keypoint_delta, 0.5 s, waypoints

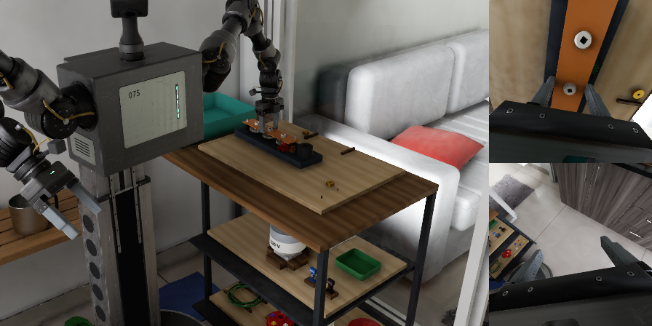R -312 576 935, 68 71 -18, -11 -15 -98, 110. L 101 851 2081, 0 100 0, 79 0 62, 58. Base. Camera 943, 0 44 90, 100 0 0

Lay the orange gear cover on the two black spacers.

R500500500 L500501500512501510488500491 B500500500
